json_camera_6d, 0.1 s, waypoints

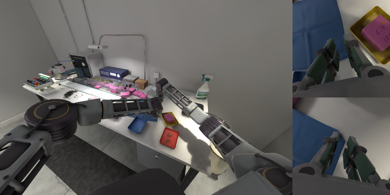R 124 25 899, 5 51 86, 99 6 -9, 21. L 79 126 747, 14 35 93, 97 12 -19, 21. Camera 1352, 0 -83 -56
{"right": {"position": [0.124, 0.025, 0.899], "rotation": [0.101, -0.856, 0.506, 0.994, 0.063, -0.093], "gripper": 0.021}, "left": {"position": [0.079, 0.126, 0.747], "rotation": [0.180, -0.928, 0.326, 0.974, 0.122, -0.190], "gripper": 0.021}}

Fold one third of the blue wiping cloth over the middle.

{"right": {"position": [0.124, 0.031, 0.911], "rotation": [0.098, -0.856, 0.508, 0.994, 0.061, -0.089], "gripper": 0.022}, "left": {"position": [0.080, 0.129, 0.763], "rotation": [0.172, -0.929, 0.327, 0.976, 0.114, -0.187], "gripper": 0.021}}
